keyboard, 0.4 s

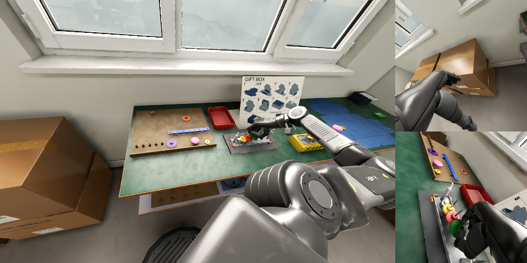R 358 509 470, -8 100 0, -84 -7 54, 2, tips 17 34 106, 19 58 108, 7 44 64, -10 43 58, -22 42 52. L -447 309 16, 0 100 0, 71 0 -70, 96, tips 15 12 123, 21 -106 124, 4 -106 125, -13 -107 122, -28 -104 102. Base. Head -46 41. Camera 558, 8 73 68, 99 -10 0

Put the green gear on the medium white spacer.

R> thumb 0 -5 2 index -1 6 2
